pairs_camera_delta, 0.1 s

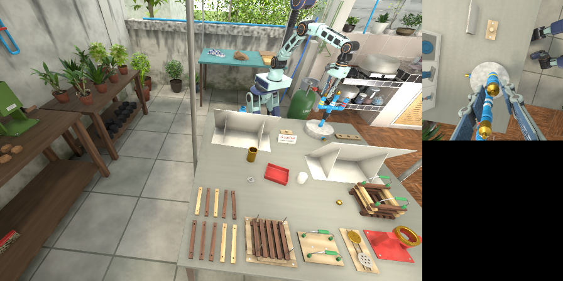R 783 -322 1192, -4 75 67, -36 -63 69, 34. Base. Camera 864, 4 -74 -67

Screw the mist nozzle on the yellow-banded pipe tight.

rotation rx=+0.9 ry=-19.7 rz=-17.7 | base forward=+0 left=+0 turn_left=+0.0
